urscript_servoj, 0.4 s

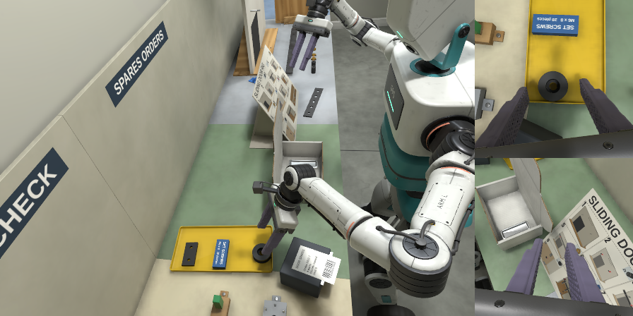R joints 57 68 -15 116 -73 97 -9, 418 -264 322, 35 52 -78, 83 -56 0, 34. L joints 102 65 -110 119 -113 72 74, 490 320 95, 39 11 -92, 27 -96 0, 76. Torso joints 385. Base. Camera 372 793 891, 22 -69 -69, -97 -18 -14
servoj([1.0011, 1.1888, -0.2566, 2.0168, -1.2700, 1.6956, -0.1622]) # right
rq_move(188) # right
servoj([1.7842, 1.1379, -1.9165, 2.0733, -1.9704, 1.2608, 1.2866]) # left
rq_move(104) # left
set_torso([0.385])
set_base([0.000, 0.000, 0.0000])

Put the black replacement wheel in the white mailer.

servoj([1.7752, 1.1445, -1.9196, 2.0662, -1.9852, 1.2452, 1.2855]) # left
set_base([0.000, 0.000, 0.0001])
